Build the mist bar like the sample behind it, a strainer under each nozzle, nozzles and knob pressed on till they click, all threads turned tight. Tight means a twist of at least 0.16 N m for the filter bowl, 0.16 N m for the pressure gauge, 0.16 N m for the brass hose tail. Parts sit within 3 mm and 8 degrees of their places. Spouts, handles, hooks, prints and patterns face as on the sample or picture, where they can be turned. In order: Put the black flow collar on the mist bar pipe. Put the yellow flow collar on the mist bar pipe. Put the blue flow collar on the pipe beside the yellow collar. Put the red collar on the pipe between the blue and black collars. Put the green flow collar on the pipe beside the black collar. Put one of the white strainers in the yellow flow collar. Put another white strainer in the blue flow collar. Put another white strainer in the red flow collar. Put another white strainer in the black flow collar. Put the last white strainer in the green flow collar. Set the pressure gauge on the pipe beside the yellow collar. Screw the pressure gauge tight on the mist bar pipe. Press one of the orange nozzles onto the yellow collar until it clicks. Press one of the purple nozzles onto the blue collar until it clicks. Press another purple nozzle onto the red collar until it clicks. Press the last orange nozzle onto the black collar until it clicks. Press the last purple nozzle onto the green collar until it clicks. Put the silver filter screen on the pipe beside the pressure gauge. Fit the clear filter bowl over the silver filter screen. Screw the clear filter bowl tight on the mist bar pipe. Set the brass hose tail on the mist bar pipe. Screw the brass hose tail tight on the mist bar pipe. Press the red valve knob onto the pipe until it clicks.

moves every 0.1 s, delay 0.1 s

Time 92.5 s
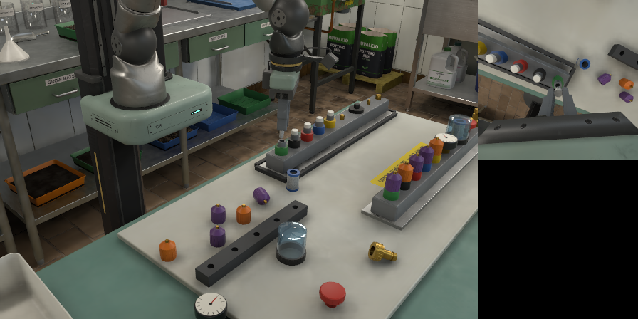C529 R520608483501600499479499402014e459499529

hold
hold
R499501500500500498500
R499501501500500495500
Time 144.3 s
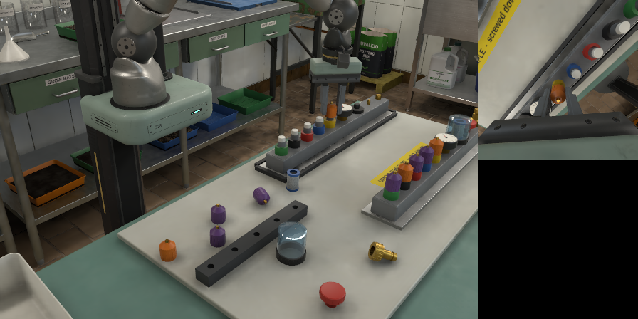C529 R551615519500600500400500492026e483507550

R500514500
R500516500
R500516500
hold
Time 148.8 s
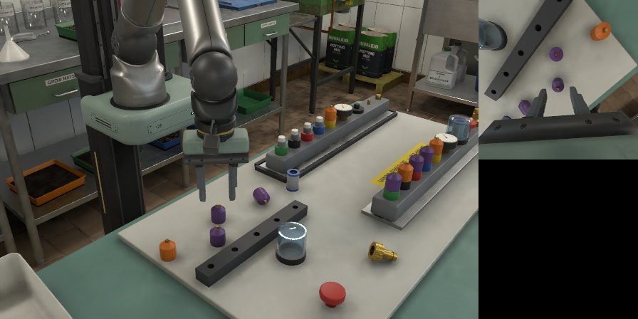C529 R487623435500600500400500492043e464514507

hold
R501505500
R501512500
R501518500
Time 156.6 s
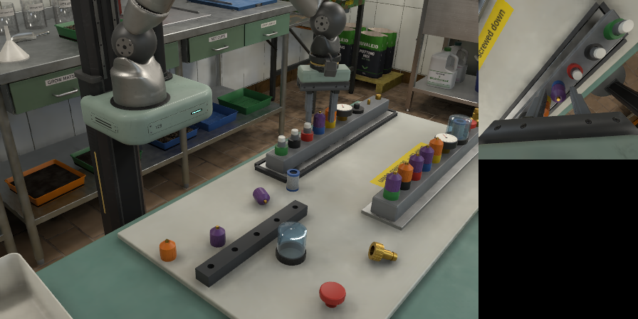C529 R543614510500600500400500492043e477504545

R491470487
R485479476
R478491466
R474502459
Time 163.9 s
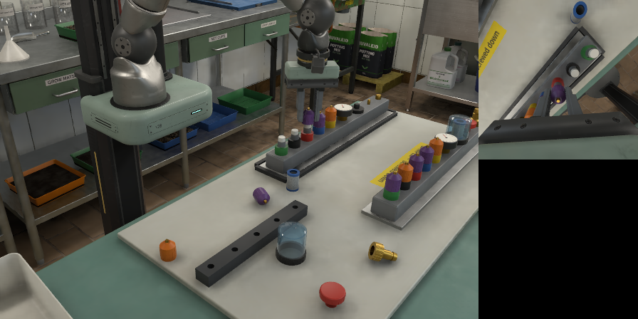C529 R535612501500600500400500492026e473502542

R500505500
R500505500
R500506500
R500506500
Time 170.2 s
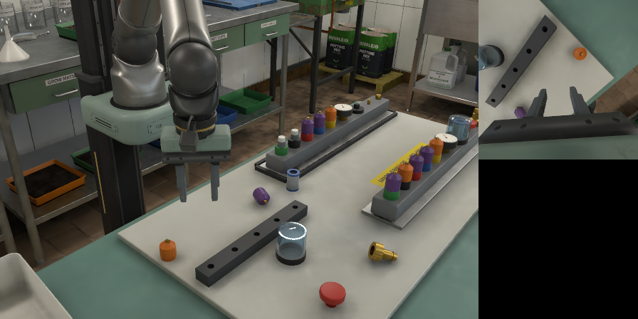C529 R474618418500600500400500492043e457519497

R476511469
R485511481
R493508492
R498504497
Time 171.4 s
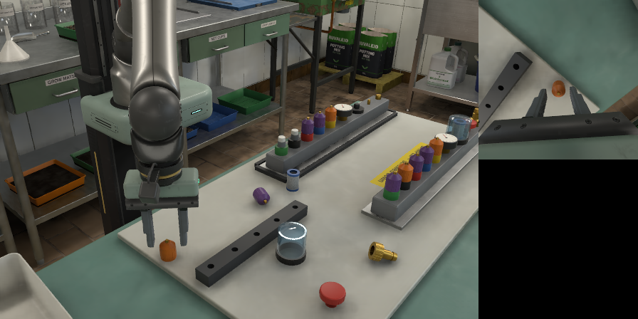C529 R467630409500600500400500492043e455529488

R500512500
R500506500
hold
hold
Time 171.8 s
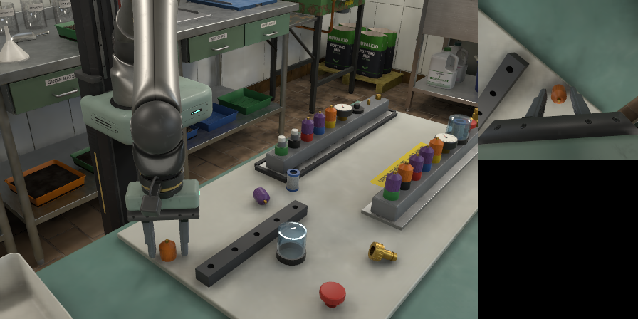C529 R467633409500600500400500492043e456530487

hold
R500500500500500500460
R500500500500500500460
R500500500500500500469
hold
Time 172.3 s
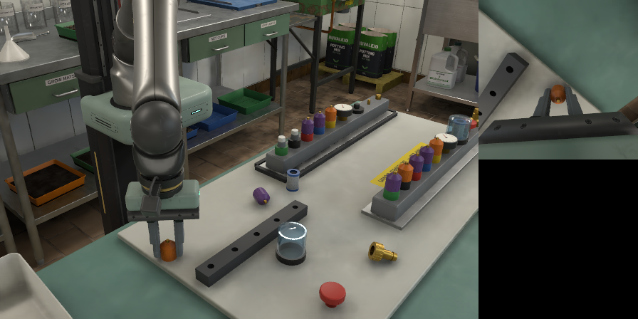C529 R467633409500600500400500492026e456530487

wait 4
R500492500
R501484502
R508480511
R516481521
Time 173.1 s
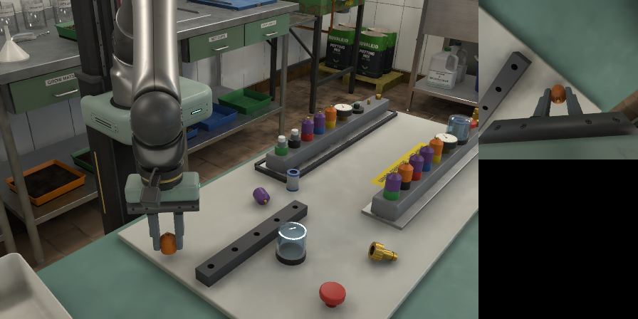C529 R469627412500600500400500492026e456526490

R524484531
R528487537
R529488539
R529489539
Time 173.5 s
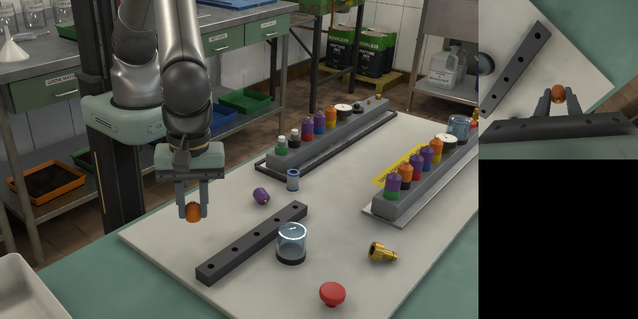C529 R481621429500600500400500492026e460516502

R529489539
R530489539
R530489539
R530489539
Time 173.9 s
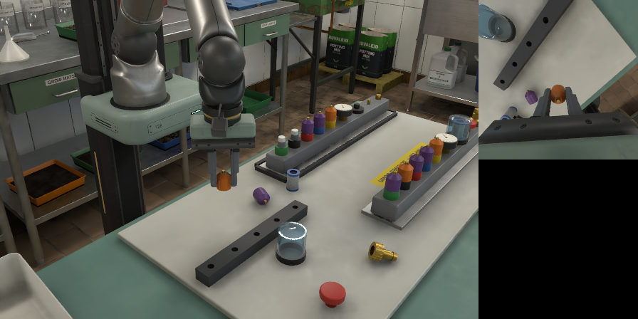C529 R493616444500600500400500492026e463508514

R530489539
R529489539
R530489539
R530489540
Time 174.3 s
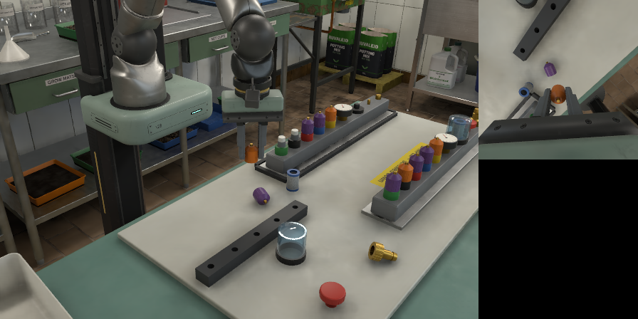C529 R507611464500600500400500492026e465503525

R529489540
R529489539
R530490539
R530493539
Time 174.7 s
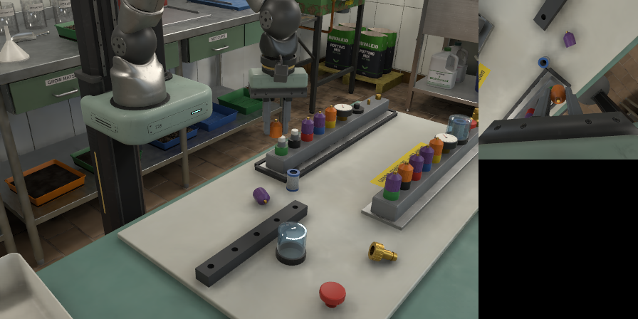C529 R520606482500600500400500492026e465500535

R526500535
R521507528
R512512516
R504512505
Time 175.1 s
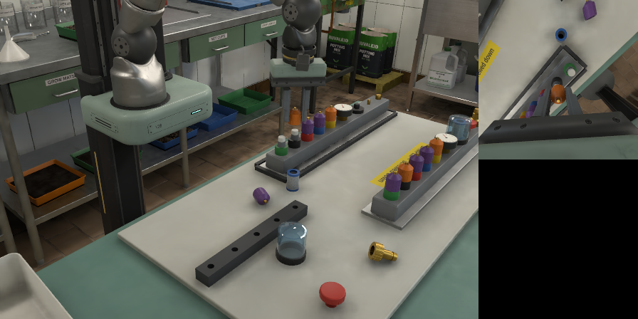C529 R527609492500600500400500492026e469500539

R501507500
hold
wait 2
R499501499
R499502499
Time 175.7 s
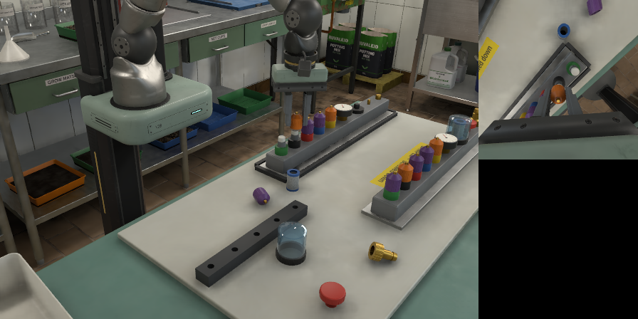C529 R527611492500600500400500492026e469501539

R499503499
R500504500
R500506500
R500506500
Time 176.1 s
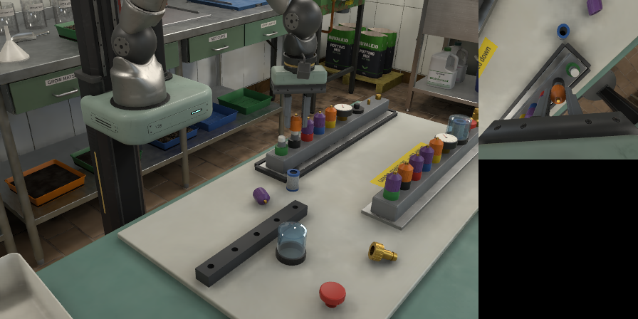C529 R527612492500600500400500492026e470501538

R500506500
R500506500
R500506500
R500504500
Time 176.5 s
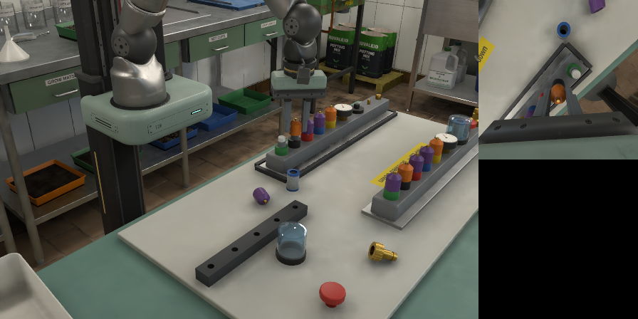C529 R527615492500600500400500492026e471502538

hold
hold
R500506500
R500511500
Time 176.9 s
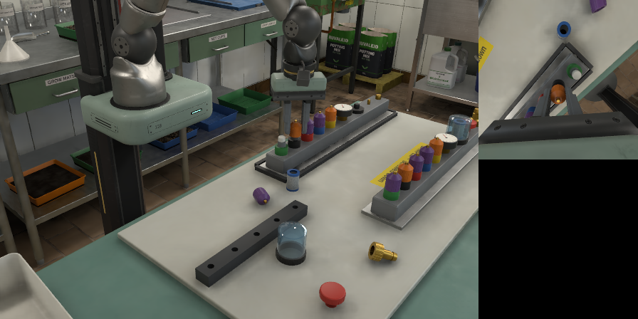C529 R527616492500600500400500492026e472502537

R500513500
R500513500
R500513500
R500510500
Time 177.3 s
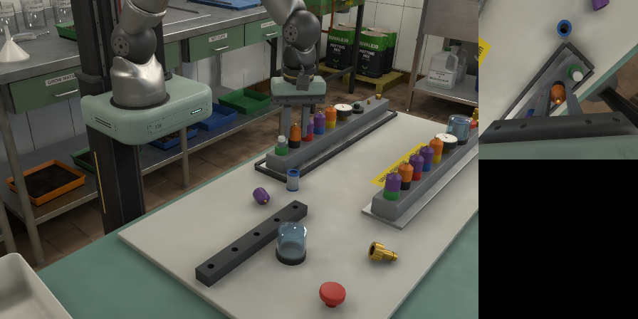C529 R527618492500600500400500492026e473503537

R500505500
R500501500
R500499500
R500498500
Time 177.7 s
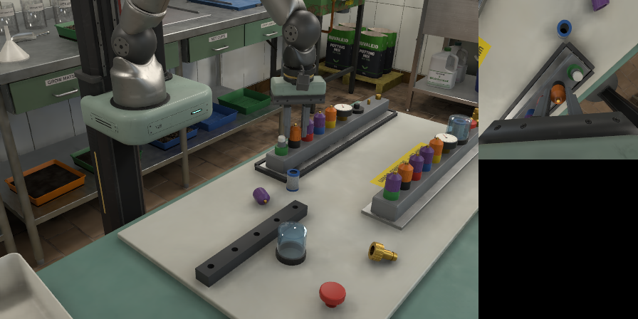C529 R527618492500600500400500492026e472503537

hold
hold
R500500500
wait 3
R500500500500500500517
hold
hold
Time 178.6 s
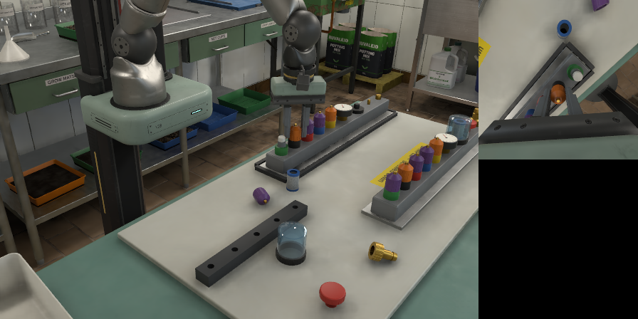C529 R527618492500600500400500492043e472503537

hold
R500494500
R500478500
R498469497502499501500
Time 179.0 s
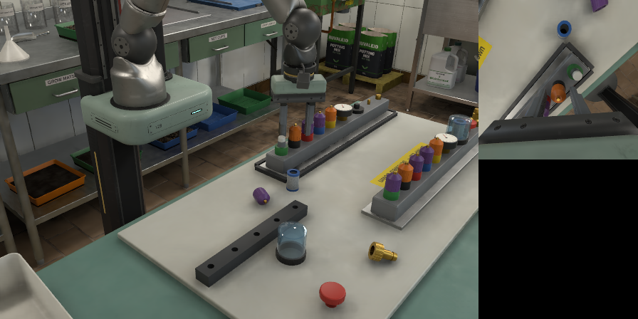C529 R527613492500600500400500492043e470501538

R494473490506498502500
R491484481510496503500
R488496476513495504500
R487505474515495505500
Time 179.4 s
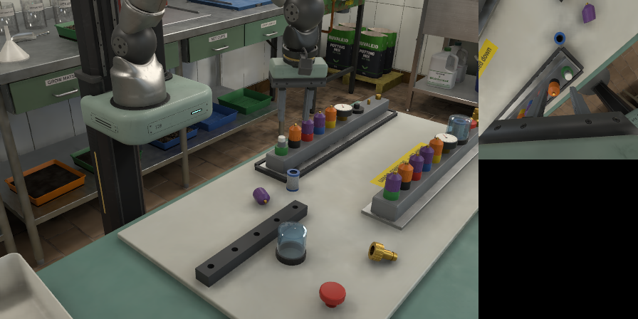C529 R523606483494599516401496485043e470503531

R487511473516494505500
R487512474516494504500
R487512474516495503500
R487512475516495503500
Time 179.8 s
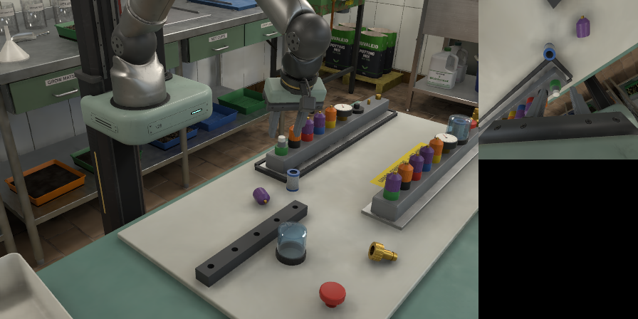C529 R517611471486591539403495476043e475516515

R487513475516495503500
R487513475516495503500
R487513474516495502500
R487514474516495502500
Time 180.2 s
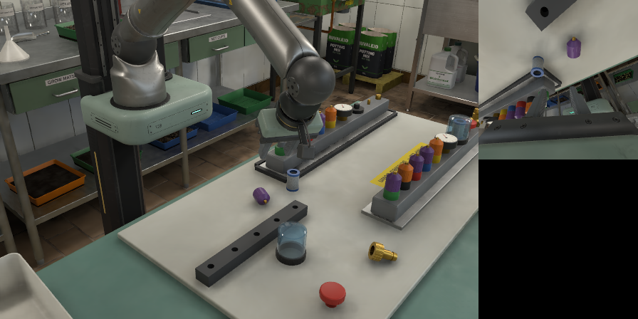C529 R513616461479580556405497468043e478534497

R487515475513496502500
R489516478509498501500
R493513487
R497510494
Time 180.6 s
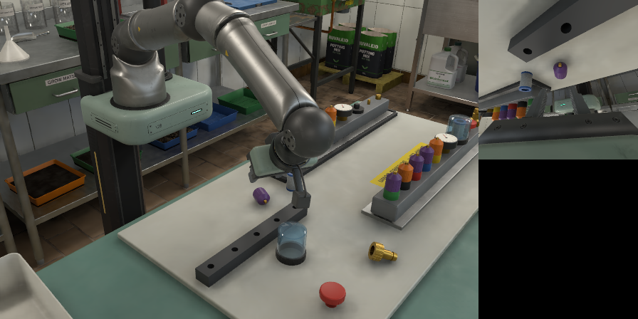C529 R508622452475571566407500464043e478553486

hold
R500502499
hold
hold
R499505500
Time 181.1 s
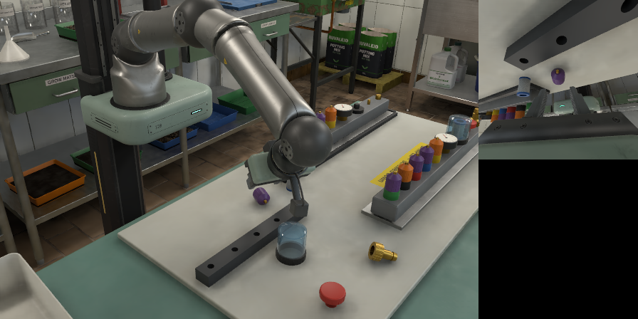C529 R508623451475571566407500464043e478554486

R498511500
R499516500
R500518500
R500516500
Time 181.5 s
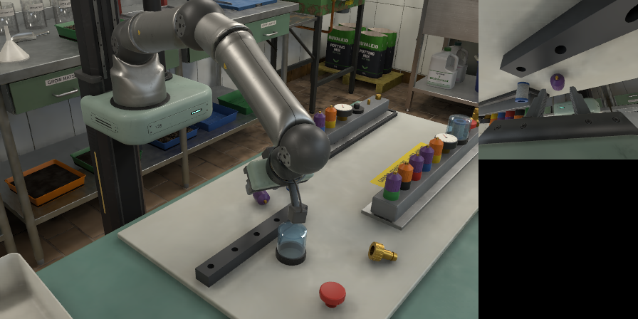C529 R507630451475571566407500464043e478557485

R500510500
R500505500
hold
hold
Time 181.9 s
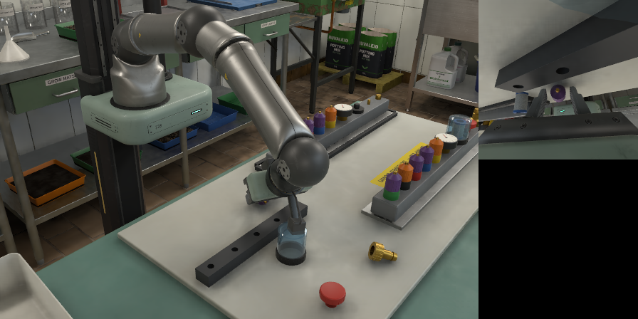C529 R507633451475571566407500464043e478558485

hold
R500500500500500500460
R500500500500500500460
R500500500500500500460
hold
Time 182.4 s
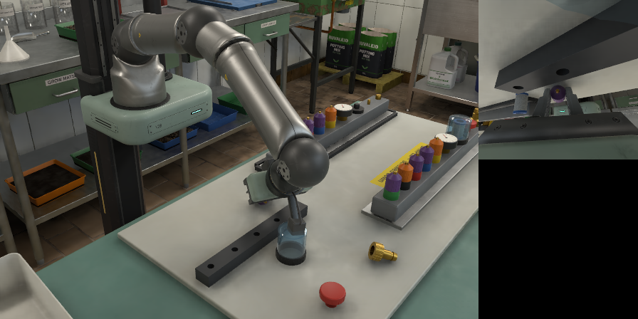C529 R507633451475571566407500464026e478558485

hold
hold
R500492500
R500484501500499499500
R502481504500498494500
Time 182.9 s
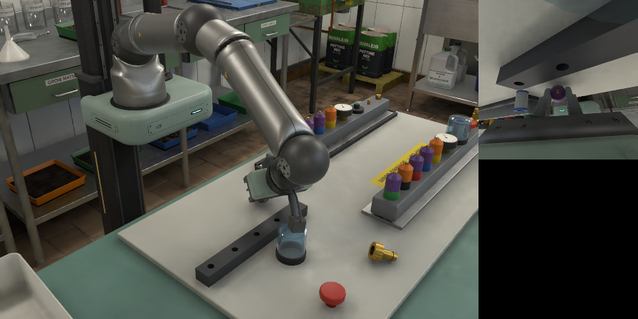C529 R507629451475571566407501464026e478556485

R504483508500496488500
R504487509499494484500
R503490508498494482500
R503492508497494482500
